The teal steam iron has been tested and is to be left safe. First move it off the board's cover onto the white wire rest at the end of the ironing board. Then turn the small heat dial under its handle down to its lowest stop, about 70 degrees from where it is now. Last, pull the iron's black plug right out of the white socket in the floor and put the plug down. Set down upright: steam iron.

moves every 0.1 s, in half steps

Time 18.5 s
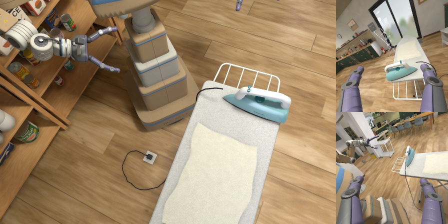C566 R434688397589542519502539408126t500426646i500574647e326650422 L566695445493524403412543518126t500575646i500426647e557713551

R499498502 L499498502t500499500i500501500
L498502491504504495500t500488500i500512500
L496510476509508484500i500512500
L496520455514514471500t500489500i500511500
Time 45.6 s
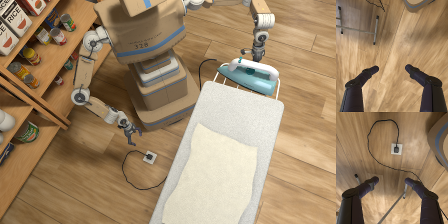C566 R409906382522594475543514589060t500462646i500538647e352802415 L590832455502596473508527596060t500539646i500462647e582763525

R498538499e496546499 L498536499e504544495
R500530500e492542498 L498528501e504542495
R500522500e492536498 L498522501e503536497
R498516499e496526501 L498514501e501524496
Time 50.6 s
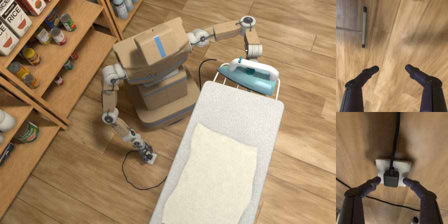C566 R414990375522594474544514589050t500466646i500533647e369880417 L589890455502596472508527596060t500539646i500462647e585822526

R503514497
hold
hold
Rt500505500i500495500
hold
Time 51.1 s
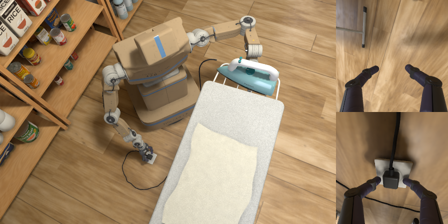C566 R414991375522594475544514589049t500467646i500533646e372881417 L589890455502596472508527596060t500539646i500462647e586823526

Rt500505500
Rt500505500i500496501
Rt500505500i500496501
Rt500501500i500496501
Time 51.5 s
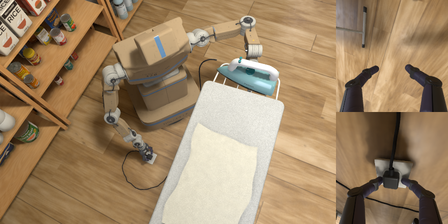C566 R414991375522594474544514589039t500473646i500529647e372881417 L589890455502596472508527596060t500539646i500462647e586823526

Ri500495500
Ri500495500
Ri500495500
Ri500495500
Rt500506498i500492498
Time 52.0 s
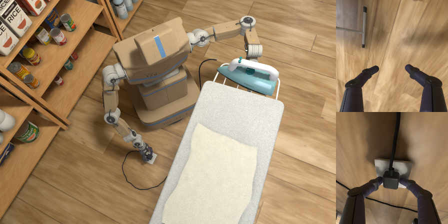C566 R414991375522594474544514589033t500473646i500523646e372881417 L589890455502596472508527596060t500539646i500462647e586823526

Rt500507498
R498498499t500507498i500491497
R500492500t500508498i500490497
R500486500t500509498i500489497
R500482500i500488496
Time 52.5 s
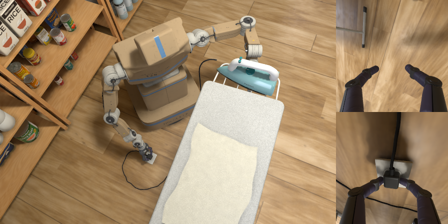C566 R414990375521594474544514589032t500474646i500523647e371881417 L589890454502596472508527596060t500539646i500462647e586823526

R500476500t500510497i500485495
R500470500t500511497i500483494 L499496502
R500462500t500512497i500481494
R498464501t500512496i500480493
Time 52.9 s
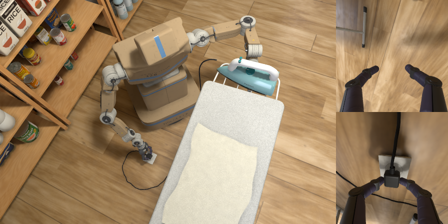C566 R414984375521594474544515589031t500475646i500523646e366879416 L590890455502596472508527596060t500539646i500462647e585822526

R498468501t500513496i500479493
R499480502i500480493
Rt500515495i500477491
R500498500t500516495i500476491
Rt500517494i500475490
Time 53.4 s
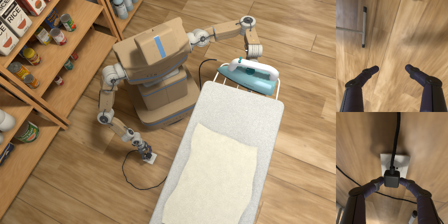C566 R414981375521594474544514589031t500475646i500522646e362877416 L590890455502596472508527596060t500539646i500462647e586822526

R500496500i500474489
Rt500518493i500472488
R497498510t500519493i500471488
R496498528t500520493i500470487
R492498550i500469486
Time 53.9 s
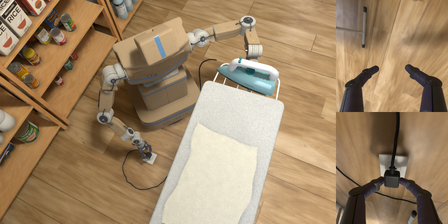C566 R414981378521594474544514589030t500476646i500522646e361877417 L589890454502596472508527596060t500539646i500462647e586822526

R492498566501500498500t500521492i500468485
R491498578t500522491i500467484
R488498580t500523491i500466484
R490506572i500465483
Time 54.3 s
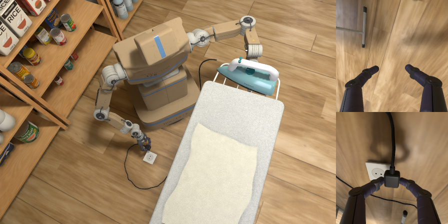C566 R412981393522594475544514589030t500476646i500522646e354877424 L590890455502596472508527596060t500539646i500462647e586822526

R493518554t500524490i500464482
R496528536t500525490i500463481
R498536516t500526489i500462480
R499534502i500461479
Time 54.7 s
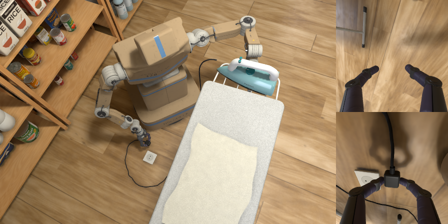C566 R411987401522594475544514589030t500476646i500522646e355880428 L589890455502596472508527596060t500539646i500462647e586823526

R500526500
R500514500
R498506501t500527488
hold
